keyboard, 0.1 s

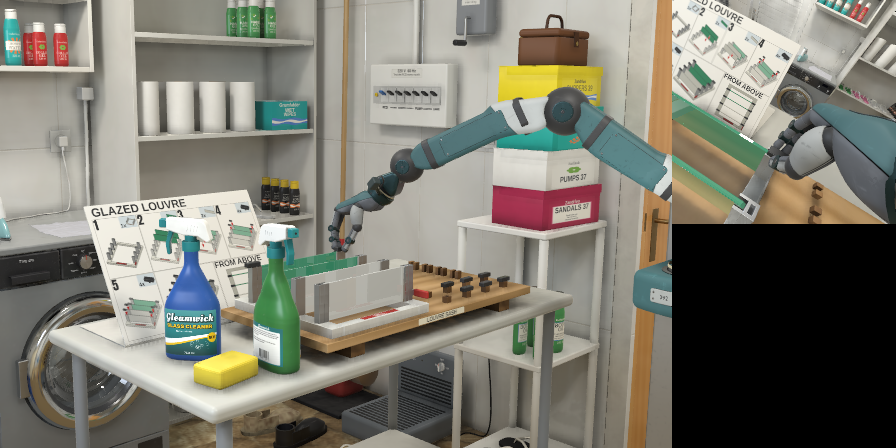R 14 366 1870, -26 95 -20, -72 -5 69, 11, tips 15 33 124, 22 59 125, 4 58 126. Base. Camera 520, 0 17 99, 100 -1 0

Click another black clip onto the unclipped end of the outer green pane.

> z8 thumb 0 -2 0 index 0 3 0 middle 0 3 0
